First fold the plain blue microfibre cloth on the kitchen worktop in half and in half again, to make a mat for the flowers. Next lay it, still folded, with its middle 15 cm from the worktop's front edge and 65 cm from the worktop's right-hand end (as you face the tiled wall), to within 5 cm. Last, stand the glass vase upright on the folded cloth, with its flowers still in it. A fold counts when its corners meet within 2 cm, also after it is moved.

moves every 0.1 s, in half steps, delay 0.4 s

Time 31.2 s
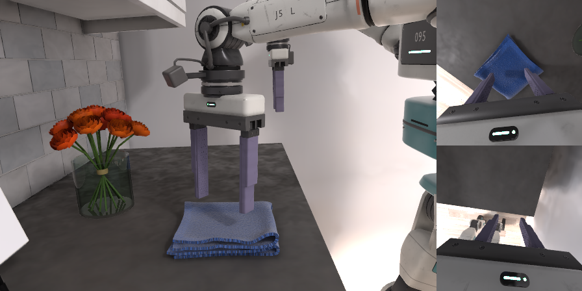C513 R545535513500600500508500600060e601457562 L500553384492600499428495569087e568482347

L468488525492544547500
L464492527492544547500
L456496528492544547500
L448500526492542547500e515524483
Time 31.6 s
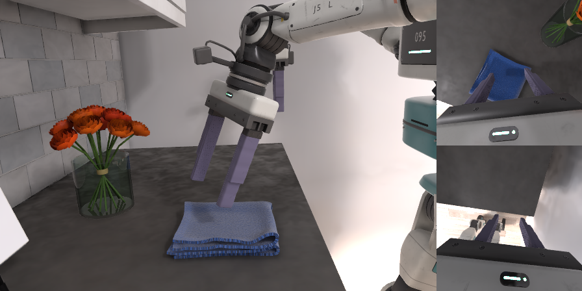C513 R545535513500600500508500600060e601457562 L494550388459591500457481588087e575481338

L444504525492542547500
L442506525492544549500
L444508525492542547500
L448506524494540545500
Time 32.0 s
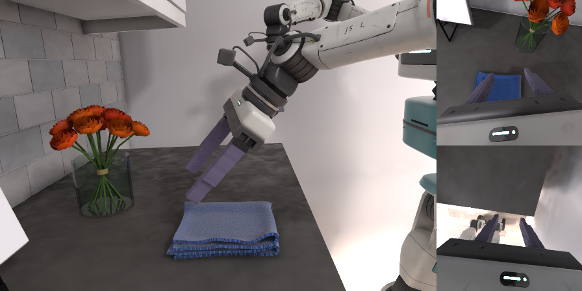C513 R545535513500600500508500600060e601457562 L485548394432572513496479598087e581485331

L457504520495532537500
L469506511496522526500
L482502503497512514500
hold
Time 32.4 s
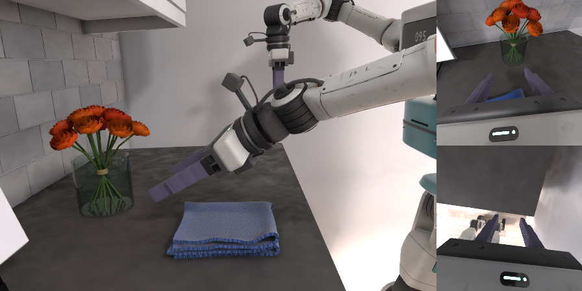C513 R545535513500600500508500600060e601457562 L473549400418547534533491594087e582493329

hold
hold
L479510512
L458520524
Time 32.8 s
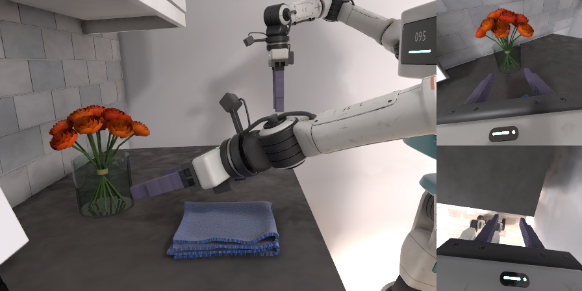C513 R545535513500600500508500600060e601457562 L468550402418535545548500588087e582503330

L446526530
L442524531
L444516531
L448508528
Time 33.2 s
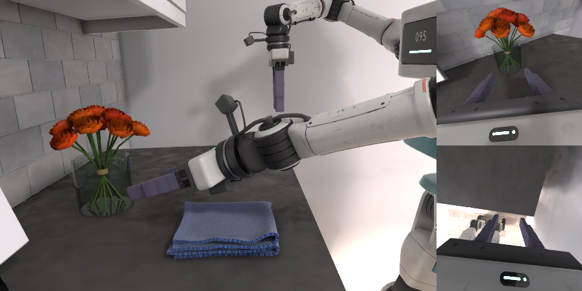C513 R545535513500600500508500600060e601457562 L465552404418534545548500588087e580504332

L450502526
L452504526
L450502528
L448504528
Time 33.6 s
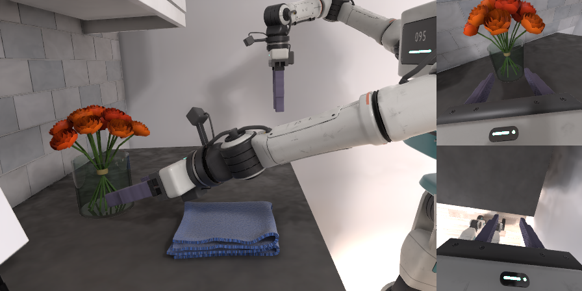C513 R545535513500600500508500600060e601457562 L452556410418534545548500588087e571508343

L452504528
L460502523
L475500512
L490500503500500500497
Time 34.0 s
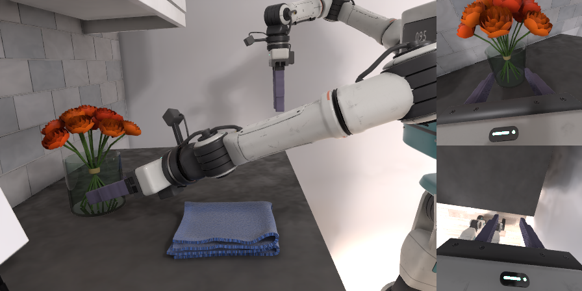C513 R545535513500600500508500600060e601457562 L441556416418534545548500588087e563508356

L498500498500500500496
hold
L500500498500498500509
hold
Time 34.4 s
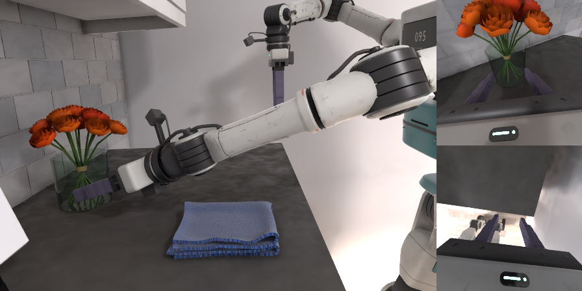C513 R545535513500600500508500600060e601457562 L434557420418534545548500588087e558508371

hold
hold
hold
hold
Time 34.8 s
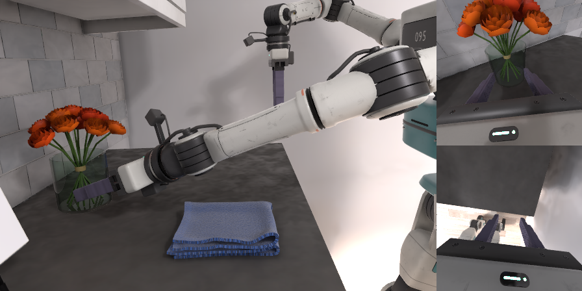C513 R545535513500600500508500600060e601457562 L434557420418534545548500588083e558508371

L500496502
L500478502
L500458500
L500450498
L500454500
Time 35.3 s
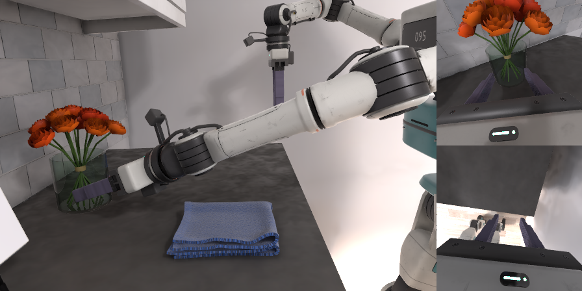C513 R545535513500600500508500600060e601457562 L434557420417534545547500588086e558508371

L500474498
hold
L500500500
hold
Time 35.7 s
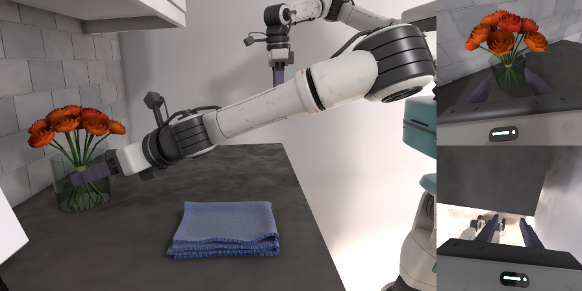C513 R545535513500600500508500600060e601457562 L434548420417534545547500588086e558502368

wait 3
Re502498496 L500498502e500498500
R500498500e504504496 Le500500498
Re504512496 Le500502498
Re506518496 Le500502496
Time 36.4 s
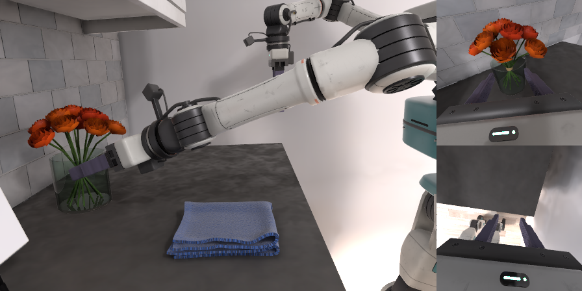C513 R545535513500600500508500600060e601457562 L434546420417534545547500588086e558499367

Re506522496 Le500502498
Re506524496 Le502502498
Re506526496 Le502502500
Re505528494 Le502504502
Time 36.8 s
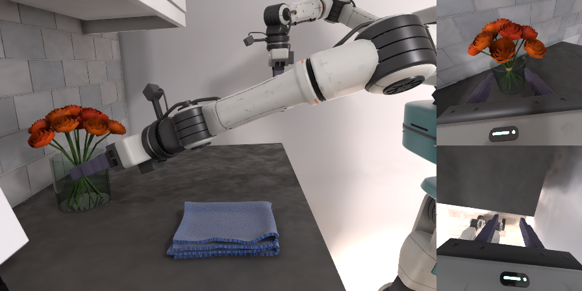C513 R545535513500600500508500600060e601458562 L434546420417534545548500588086e558499367

Re505528494 Le502506502
Re503528494 Le502506504
Re503526494 Le504506504
Re503524492 L500500500e504506506
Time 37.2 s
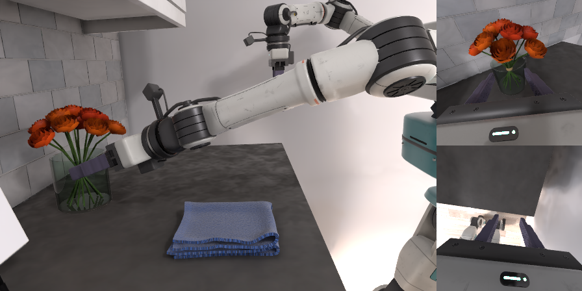C513 R545535513500600500508500600060e603463561 L434545420417534545547500588086e558500367

R500502500e502520494 Le502506506
Re502516494 Le502504504
L500502500
Re500508498 Le500504502
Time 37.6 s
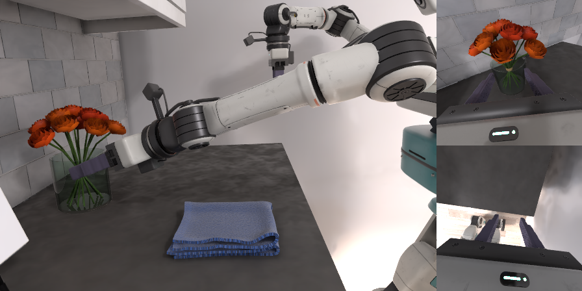C513 R545535513500600500508500600060e604469560 L434545420417534545547500588086e559501367

hold
L500500500
hold
hold
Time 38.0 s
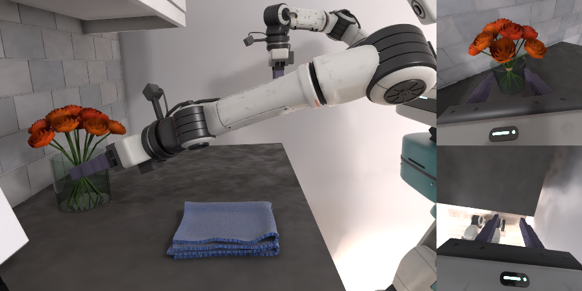C513 R545535513500600500508500600060e604473559 L434546420417534545548499588086e559502368

hold
L500502500500500500540
L500500500500500500540
L500500500500500500540
L500500500500500500540
L500500500500500500527
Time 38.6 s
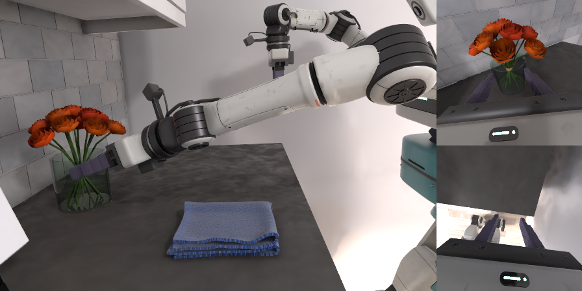C513 R545535513500600500508500600060e604473559 L434546420417534545548500588086e559502368

hold
L498504502500496502500
L493518509500486506500
L489530513503476510500
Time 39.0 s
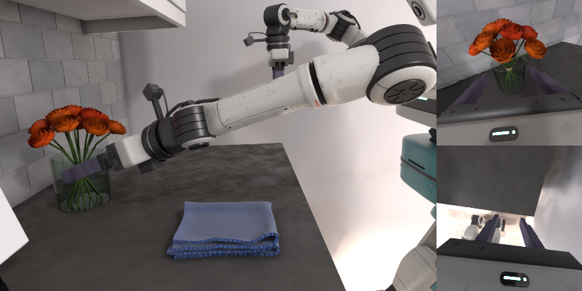C513 R545535513500600500508500600060e604473559 L434546420417534545548500588126e559502368

L481532516503474510500
L473524512503478508500
L465516513502486506500
L461510511502490504500
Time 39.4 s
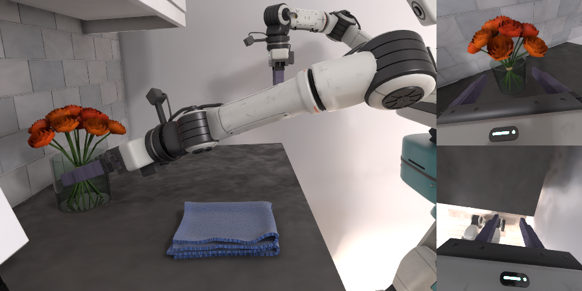C513 R545535513500600500508500600060e604473559 L433548421414532539541501591128e559504368

L463510509
L469504511500496500500
L483500507
L496494504500498502500
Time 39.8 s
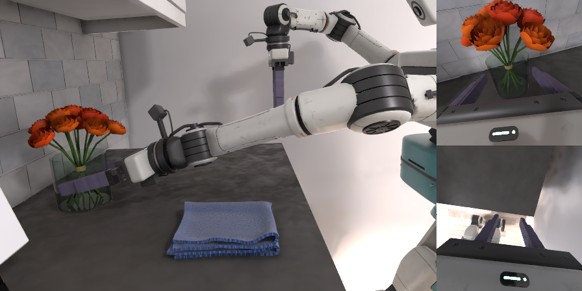C513 R545535513500600500508500600060e604473559 L427553424407526527528501596128e556514375

R500500500
hold
hold
L500500502500500500460
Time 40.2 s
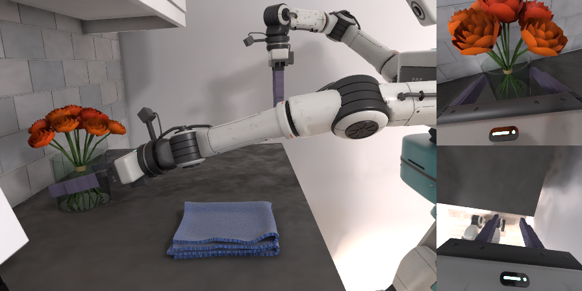C513 R545535513500600500508500600060e604473559 L422554426407526524525501597128e555518389

L500500500500500500460
L500500500500500500460
hold
L500500500500500500460
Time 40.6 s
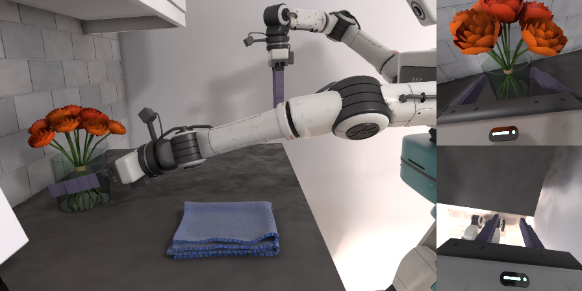C513 R545535513500600500508500600060e604473559 L422553425406526524525501597128e555519388

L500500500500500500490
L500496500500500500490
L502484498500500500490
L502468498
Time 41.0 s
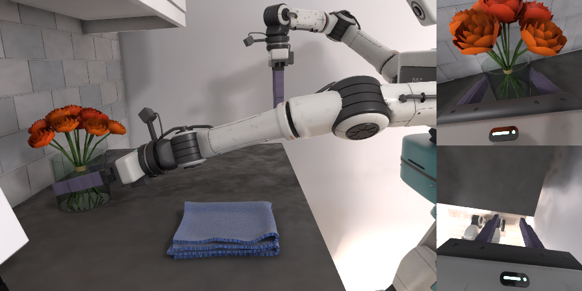C513 R545535513500600500508500600060e604473559 L422553426406526524525501597108e555519388

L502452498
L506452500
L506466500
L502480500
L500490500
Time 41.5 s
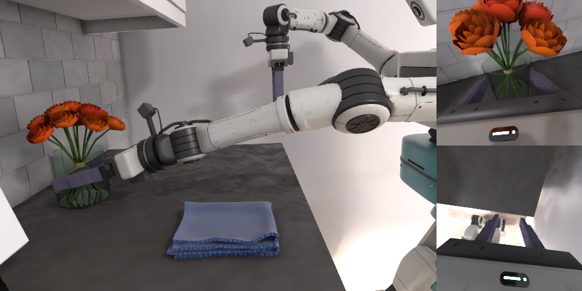C513 R544535513500600500508500600060e604473559 L422550425406526524525500597108e555516388

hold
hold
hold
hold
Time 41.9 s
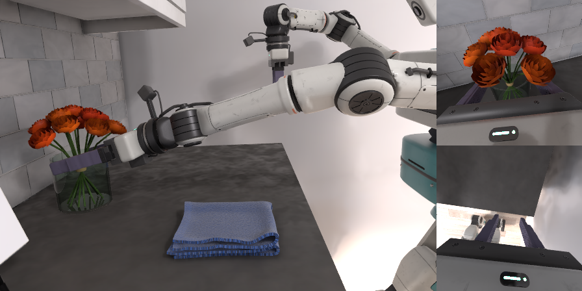C513 R545535513500600500508500600060e604473559 L423542425406526524525500597109e556508387

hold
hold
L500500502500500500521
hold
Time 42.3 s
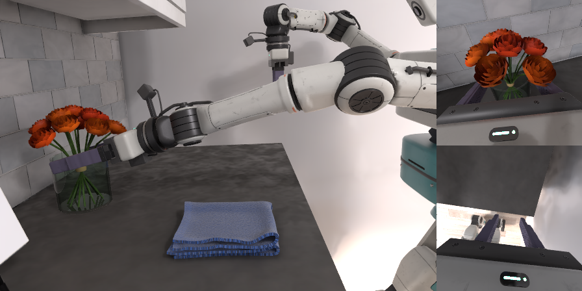C513 R545535513500600500508500600060e604473559 L423542425406526524525501597109e556508387

hold
hold
L500502498
L498514500
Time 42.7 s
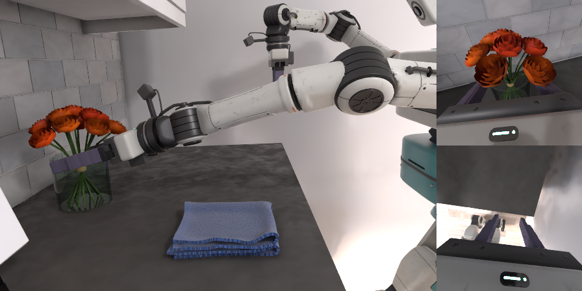C513 R545535513500600500508500600060e604473559 L423542425406526524525500597110e556508387

L496530500
L494540502
L494542500
L494538502
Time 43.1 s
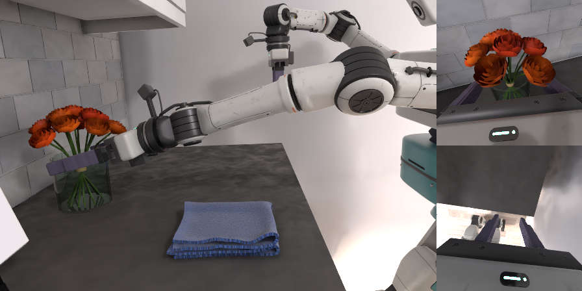C513 R545535513500600500508500600060e604473559 L423543425406525524525500597128e556508387

L496534500
L498522500
hold
hold
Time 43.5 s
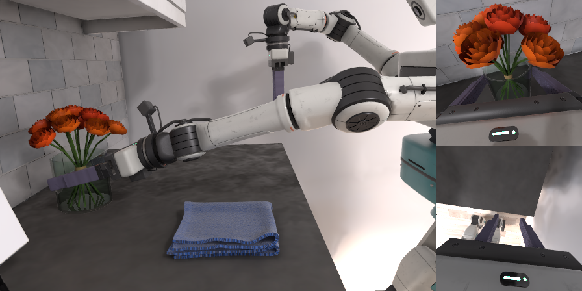C513 R545535513500600500508500600060e604473559 L422551425406526524525500597128e555515389

hold
L500500500500500500460
L500500500500500500460
L500500500500500500460
hold
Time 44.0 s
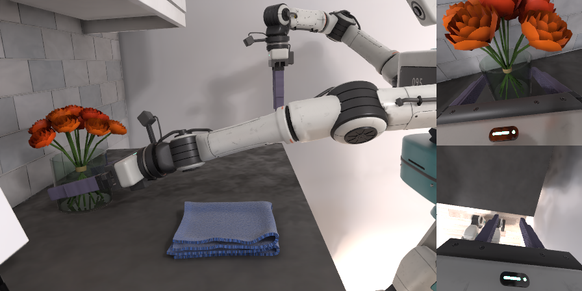C513 R545535513500600500508500600060e604473559 L421555426406526524525501597128e555521390

hold
L500500500500500500460
L500500500500500500490
L500500500500500500490
L500498500500500500490
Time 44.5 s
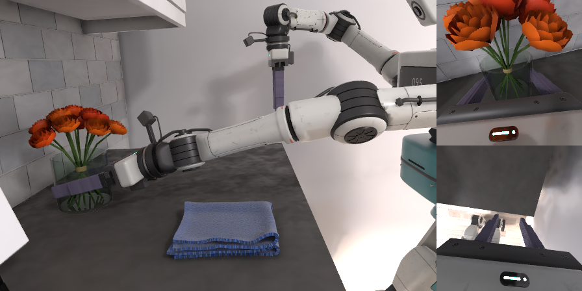C513 R545535513500600500508500600060e604473559 L421555425406525524525500597107e555521390

L500488500
L502474500
L502460500
L502456496
L502458498
L502462500
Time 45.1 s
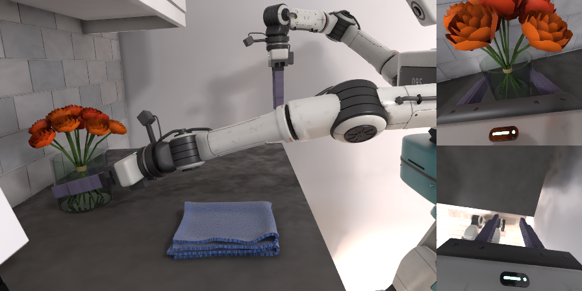C513 R544535513500600500508500600060e604473559 L421555426406526524525500597108e555520390

L502474500
hold
hold
hold
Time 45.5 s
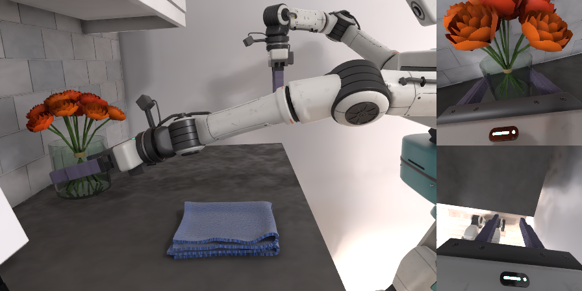C513 R544535513500600500508500600060e604473559 L421546425406526524525500597108e555513389

hold
L502494500
L502492500
hold
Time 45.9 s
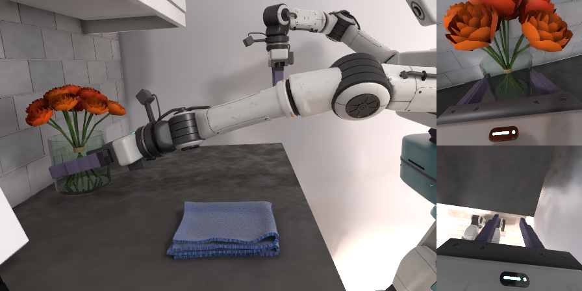C513 R544535513500600500508500600060e604473559 L422545425406526524525500597108e555510389

hold
hold
L519498488500506500500
L540494479500510500500
L556480469502516502500
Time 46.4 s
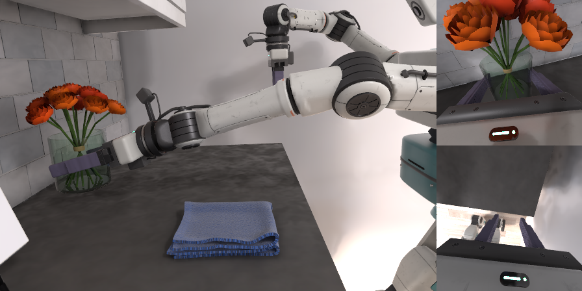C513 R545535513500600500508500600060e604473559 L422544425406526524525500597108e556510389

L570480468500520502500
L577484466500518500500
L579486463500518500500
L579488463500518500500
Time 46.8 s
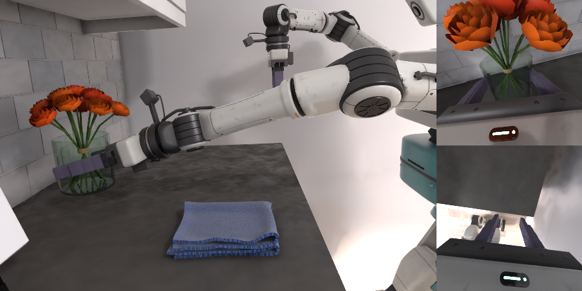C513 R544535513500600500508500600060e604473559 L426545423407526527528501596108e556508378

L579492463500520502500
L579494465502520500500
L579496463502518500500
L579496463500516500500
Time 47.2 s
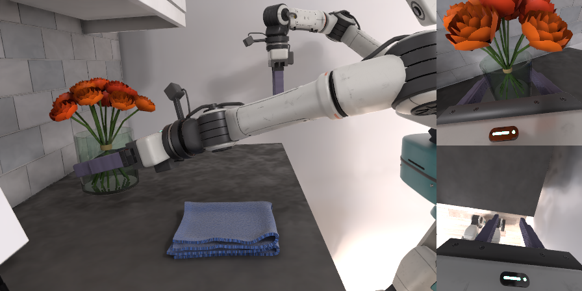C513 R545535513500600500508500600060e604473559 L442542415411526538540501592108e565504354

L579498463500516500500
L579498463500516500500
L581498463500516500500
L581498463500516500500
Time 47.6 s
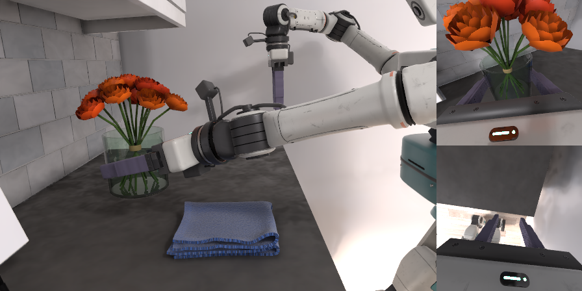C513 R545535513500600500508500600060e604473559 L458541407417526550552500586108e577505336

L579498463500518500500
L577498466502516500500
L572498468502514500500
L558504477500512500500e548530478
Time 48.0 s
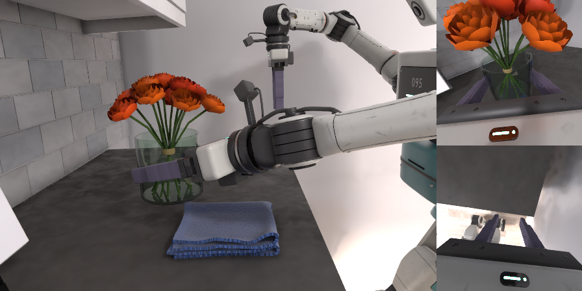C513 R545535513500600500508500600060e604473559 L475542398423526559561501579108e591506324

L541512485500510500500e533530485
L523522492e515524493
L512526495e508520495
L506532500e500520498
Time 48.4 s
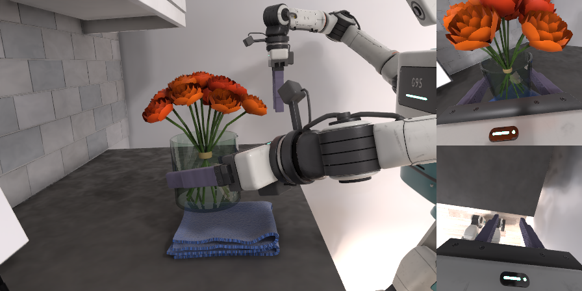C513 R545535513500600500508500600060e604473559 L491542390430526567569501572108e606509316

L502530500
L500518500
L500504500
hold
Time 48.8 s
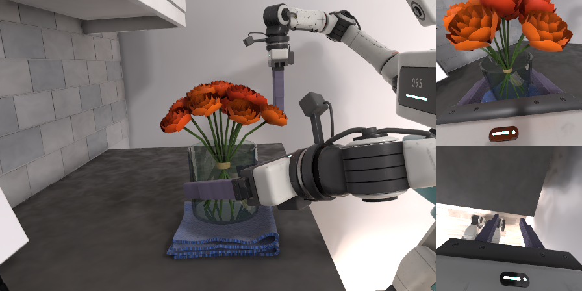C513 R545535513500600500508500600060e604473559 L497546388433526570572501569108e611514314

hold
L500504500500500500521
hold
L500502500
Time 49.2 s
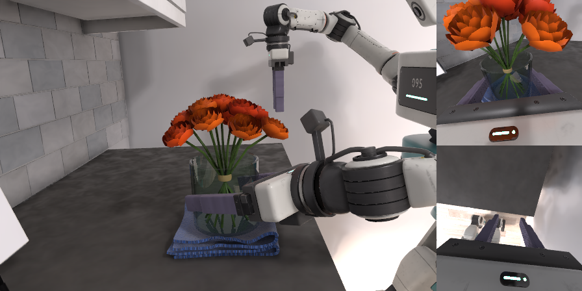C513 R545535513500600500508500600060e604474559 L497551388433526570572501569108e611516314

hold
hold
hold
L506500496
L520498478
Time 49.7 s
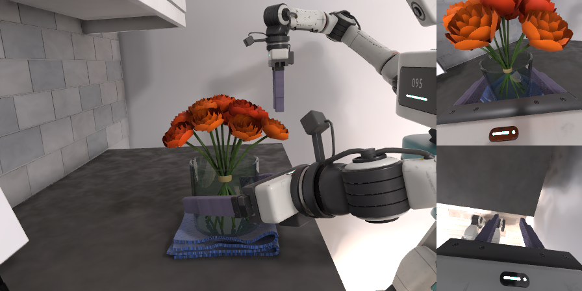C513 R545535513500600500508500600060e604474559 L497551388433526570572501569127e610516314

L537494461
L546494450
L550494448
L552492448
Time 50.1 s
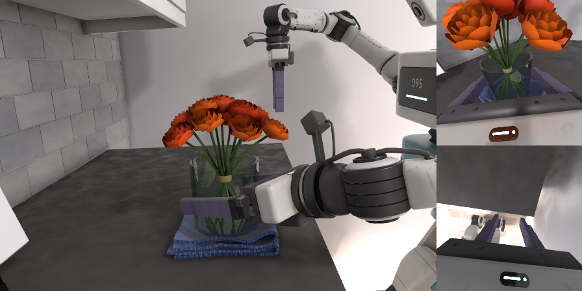C513 R545535513500600500508500600060e604474559 L498551387433526570572501569128e611516314

L552488446
L552480446
L552470444
L552456444
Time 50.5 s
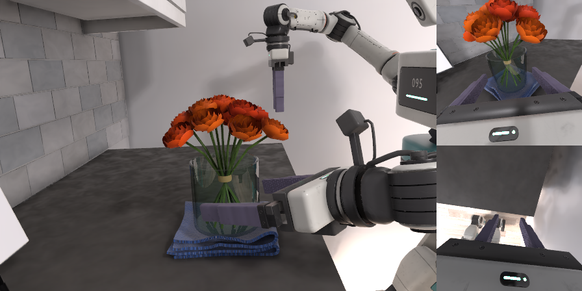C513 R545535513500600500508500600060e604474559 L507550378433526570572501569128e624521311

L548450448
L541458457
L528470470
L513484487
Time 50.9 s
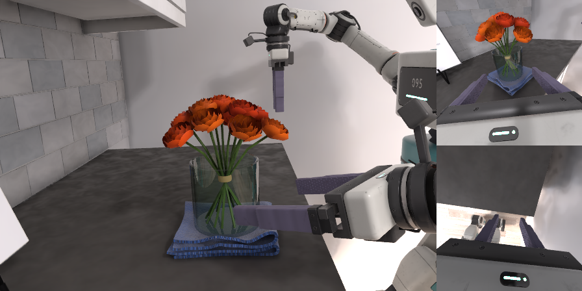C513 R545535513500600500508500600060e604474559 L519545365433526570572501569128e639526311

hold
hold
L500500500
hold
